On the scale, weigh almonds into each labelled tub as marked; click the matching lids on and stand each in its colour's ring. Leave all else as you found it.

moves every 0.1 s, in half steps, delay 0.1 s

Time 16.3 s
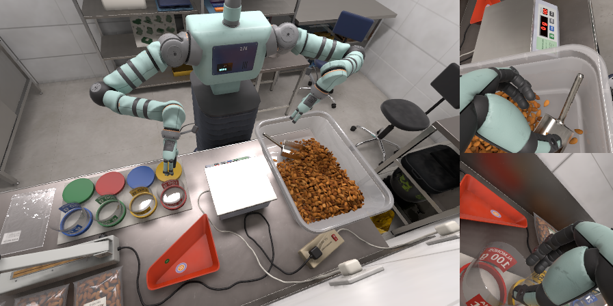C556 R458672346496597475487474404025t513520605i518558605m504558605e392638406 L579652407504593537561468572039t513482605i520432588m504429593e640618461

Rm500501500 L486500504
hold
hold
hold
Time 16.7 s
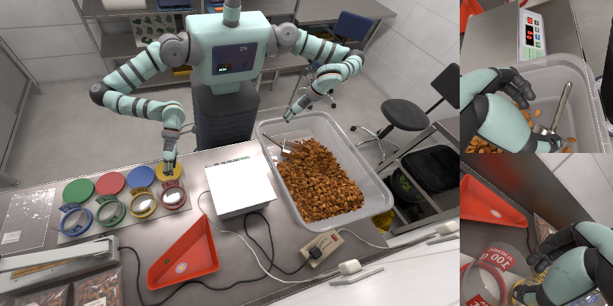C556 R458672346497597475487474404025t513520604i518559605m504559605e392638406 L576653407506592540566467567039t513482605i520432588m504429593e639620457

hold
hold
R499496502 L502498501
hold
hold
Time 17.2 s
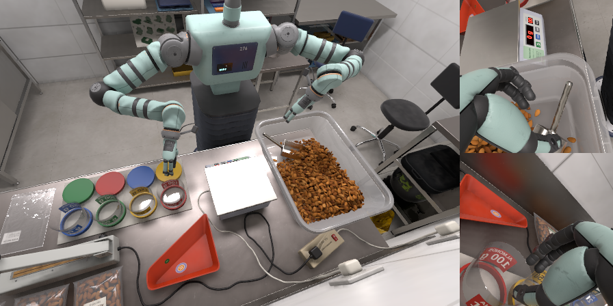C556 R458672346497597475487474404026t513520604i518559605m504559605e392638406 L576653407506592540566467567039t513482605i520432588m504429593e639620457

R501520507 L497544494500484500500e497540505
R499546511 L492592485500468500500
R500554509 L489608483498464499500
R501552507497500501500 L489606483498464499500
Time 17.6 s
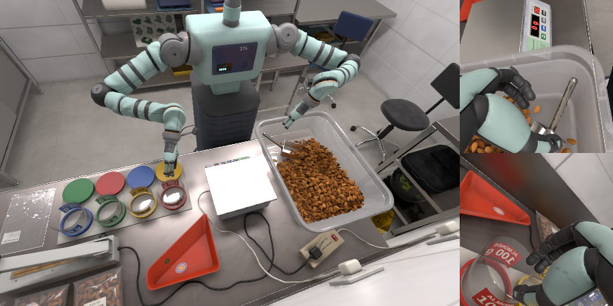C556 R458675347497597475487474404026t513520604i518559605m504559605e392641407 L576660406502591540560467572039t513482605i520432588m504429593e638628458

R499548506 L491604486497468501500
R498542504e503516506 L494600490497474501500e477574517
R498524504 L497592494498484499500e475568516
L502582496498492499500e477556517
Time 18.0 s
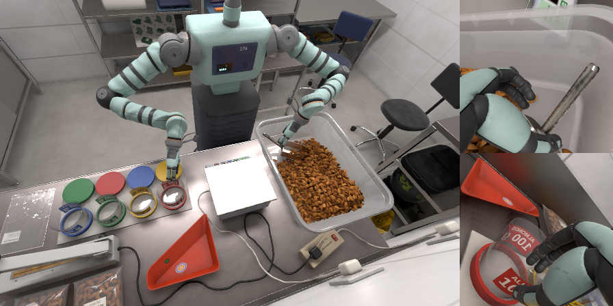C556 R458688348496596474487473404026t513520604i518559605m504559605e393646410 L573686402491592539539467586039t513482605i520432588m504429593e634643461

L508566498498496499500
L517548498
L531524494
L540504489
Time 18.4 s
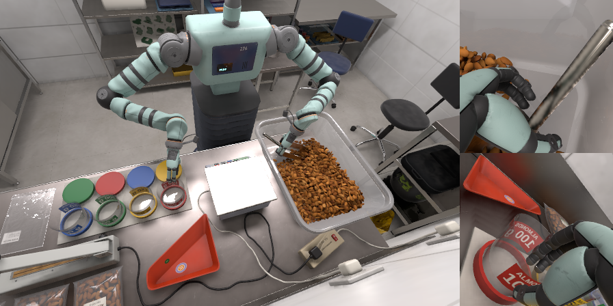C556 R458689348496596474487473404026t513520604i518559605m504559605e393646410 L574700401490592539536467587039t513482605i520432588m504429593e630652464

R502498501 L544498490
R502498501 L547498489t497500499
L548498487t496500499
L545496488t495501499
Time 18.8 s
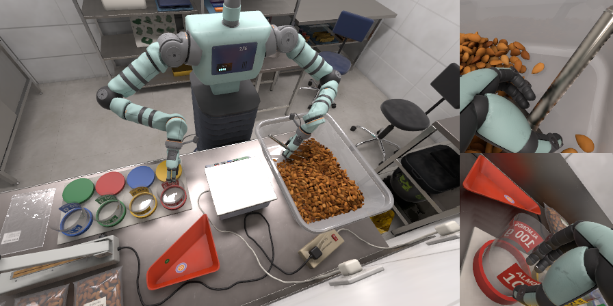C556 R458689348496596474487473404026t513520604i518559605m504559605e393646410 L583702398490592539536467587039t514482605i520432588m505429593e632650466

L536494492t494501499
L525490495
L505480498500510500500
L487468500500522500500
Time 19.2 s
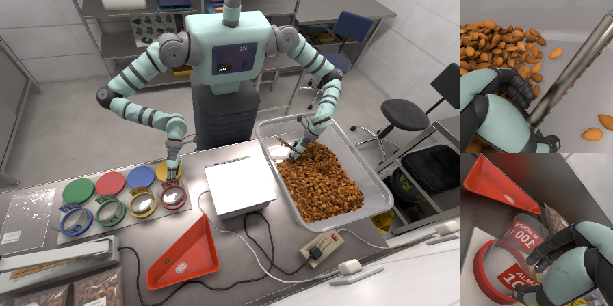C556 R458689348496596474487473404026t513520604i518559605m504559605e393646410 L590702396490592538535467588039t511482604i520432588m505429593e633648466

L479462498500530500500t504500501
L478460499500536500500
L478460499500538500500
L480462499500534500500t501499500
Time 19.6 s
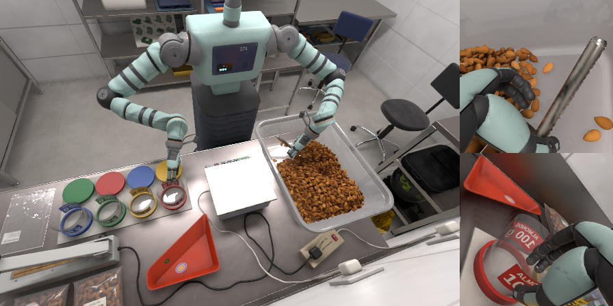C556 R458689348496596474487473404026t513520604i518559605m504559605e393646410 L587695395499592540553467578040t512483604i520432588m504429593e633645461

L488476501500522500500
hold
hold
hold
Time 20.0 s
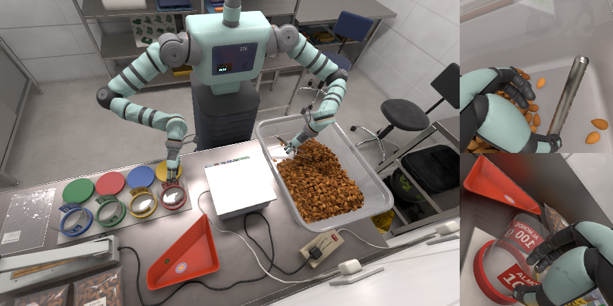C556 R458689348496596474487473404026t513520604i518559605m504559605e393646410 L585690395506592539566467568039t513482604i520432588m504429593e633642457

hold
hold
hold
hold
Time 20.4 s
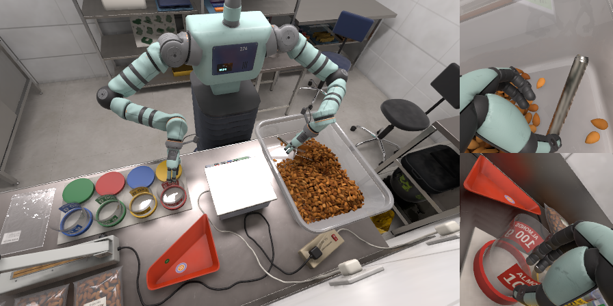C556 R458689348496596474487473404026t513520604i518559605m504559605e393646410 L585690395505592539566467568039t513482604i520432588m504429593e633642457

hold
L501498503
L501512512500502500500
L500528521502504501500e495524518
L502540526
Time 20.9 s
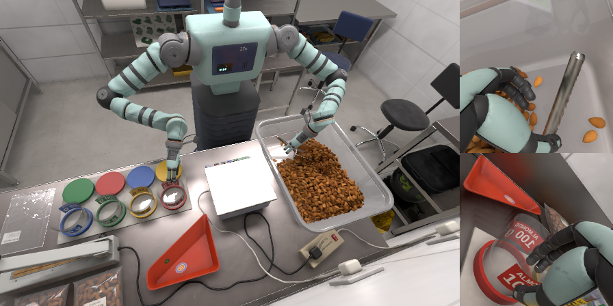C556 R458689348496596474487473404026t513520604i518559605m504559605e393646410 L585692396506592539566467567039t513482604i520432588m504429593e633643458

L503544524
L504542522
L503536520
L503530515
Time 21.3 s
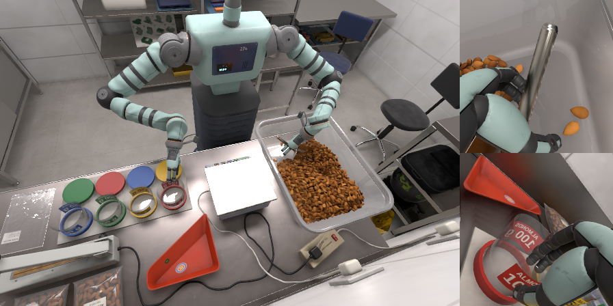C556 R458689348496596474487473404026t513520604i518559605m504559605e393646410 L586702401506591540567467567039t513482604i520432588m504429593e632649463

L504524514
L502512510
hold
hold
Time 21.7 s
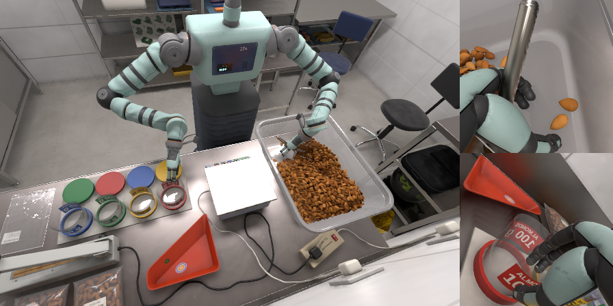C556 R458689348496596474487473404026t513520604i518559605m504559605e393646410 L586707403506592540567467567039t513482604i520432588m504429593e631651466

hold
hold
Rt500504500i500495500m500496500 Lt518491500i499509496
Rt500505500i500494500m500495500 Lt538474491i499511494
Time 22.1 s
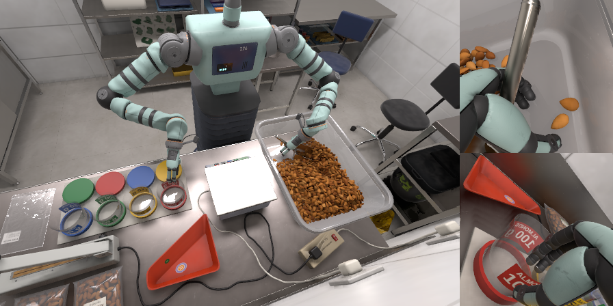C556 R458689348496596474487473404026t513520604i518558605m504559605e393646410 L586707403506592540567467567039t513482604i520433588m504429593e631651466

Ri500494500m500495500 Lt544457477i499511494
Rt500504500i500494500m500495500 Lt527447464i500509493
Rt500504500i500494500m500495500 Lt507457468i500508492
Rt500504500i500494500m500495500 Li500507492
